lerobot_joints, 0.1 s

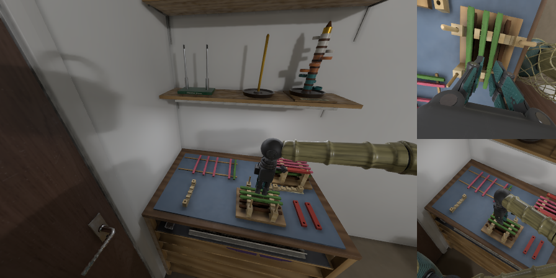R joints 123 66 54 128 -84 -78 -8, 565 -312 149, 0 0 -100, -91 42 0, 22. Torso joints 671. Base. Camera 140 -11 694, 86 -9 -51, -11 -99 0
{"j1.pos": 122.8, "j2.pos": 66.4, "j3.pos": 53.7, "j4.pos": 128.3, "j5.pos": -83.7, "j6.pos": -78.0, "j7.pos": -8.2, "grip.pos": 20, "t1.pos": 670.7, "forward.pos": 0.0, "left.pos": 0.0, "turn_left.pos": 0.0}

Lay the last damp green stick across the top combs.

{"j1.pos": 124.6, "j2.pos": 63.6, "j3.pos": 54.6, "j4.pos": 124.5, "j5.pos": -80.0, "j6.pos": -78.9, "j7.pos": -0.8, "grip.pos": 20, "t1.pos": 670.7, "forward.pos": 0.0, "left.pos": 0.0, "turn_left.pos": 0.0}
